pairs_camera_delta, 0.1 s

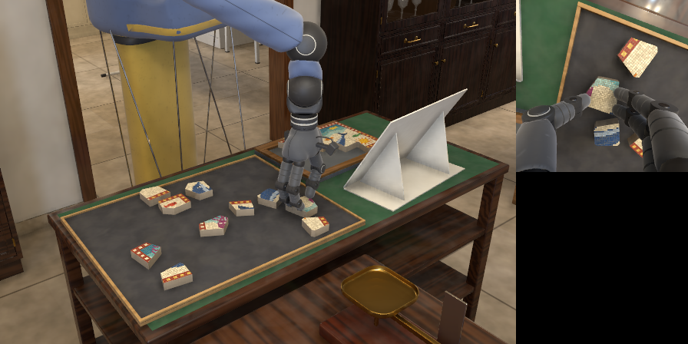R 105 55 1334, 2 89 46, -64 36 -68, 36, tips 0 -30 177, 15 28 178, -15 29 178. Camera 710, -2 -89 -46

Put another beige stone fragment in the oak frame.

position x=+0 y=-2 z=-1 rotation rx=+0.1 ry=+0.0 rz=+0.0 grip=-15 thumb thumb_x=+0 thumb_y=+12 thumb_z=-4 index index_x=+0 index_y=-10 index_z=-3 middle middle_x=+0 middle_y=-9 middle_z=-3
